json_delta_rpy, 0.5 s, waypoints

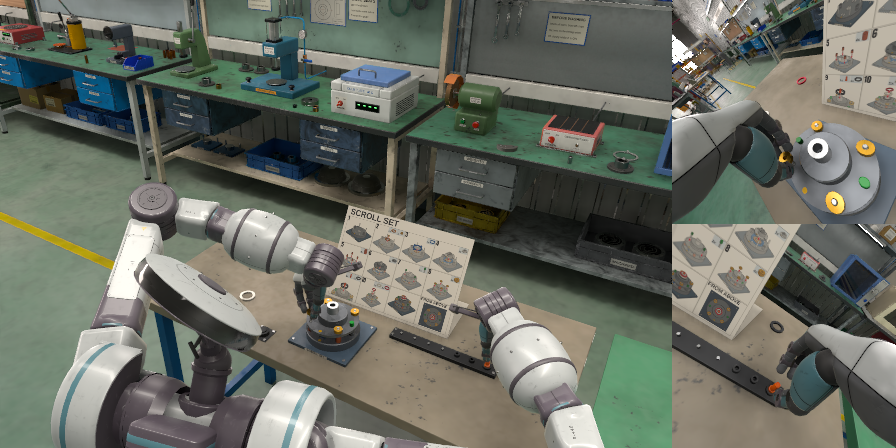R 665 -521 79, 0 0 -100, 97 -24 0, 28, tips 21 34 153, 33 82 154, 9 82 154. L 648 -27 115, 0 0 -100, -67 -74 0, 15, tips 21 -39 153, 34 -76 155, 9 -74 154. Base. Camera -525 -457 1104, 83 25 -50, 29 -96 0

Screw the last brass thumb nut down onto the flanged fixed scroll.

{"right": {"position": {"x": -0.1, "y": 0.0, "z": 0.1}, "grip": 0.24, "thumb": {"thumb_x": 0.0, "thumb_y": -0.1, "thumb_z": 0.0}, "index": {"index_x": 0.5, "index_y": 0.5, "index_z": -0.1}, "middle": {"middle_x": 0.0, "middle_y": -0.1, "middle_z": 0.0}}, "left": {"position": {"x": 0.6, "y": 2.0, "z": -6.7}, "rotation": {"roll": -0.8, "pitch": -0.9, "yaw": 0.0}, "grip": 0.01, "thumb": {"thumb_x": 1.7, "thumb_y": -9.2, "thumb_z": -2.3}, "index": {"index_x": -1.2, "index_y": 6.5, "index_z": -1.9}, "middle": {"middle_x": -0.2, "middle_y": 2.1, "middle_z": -0.8}}, "base": {"forward": -0.1, "left": 0.0, "turn_left": 0.0}}
